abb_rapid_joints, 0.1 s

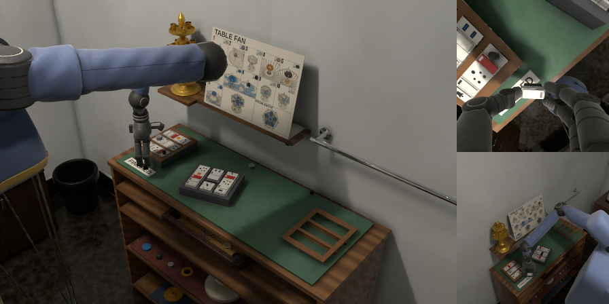R joints 81 17 -113 100 -67 -12 -49, 636 12 83, -3 -2 -100, -75 -66 3, 38, tips 0 -31 176, 15 30 178, -15 30 178. Torso joints 917. Base. Camera -387 -1336 1238, 62 55 -56, 66 -75 -1
MoveAbsJ [80.7,17.2,-113.1,100.1,-67.3,-12.0,-49.0], vmax, fine, tool0;
g_MoveTo 38.3;
Set_thumb [0.0,-30.9,175.8];
Set_index [15.2,29.6,177.6];
Set_middle [-15.2,30.0,177.8];
Set_torso [916.7];
Set_base [0.0,0.0,0.0];

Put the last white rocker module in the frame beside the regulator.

MoveAbsJ [81.8,22.1,-110.7,102.6,-69.4,-11.5,-35.6], vmax, fine, tool0;
g_MoveTo 23.3;
Set_thumb [0.0,-14.3,170.9];
Set_index [15.2,16.8,173.9];
Set_middle [-15.2,17.0,173.8];
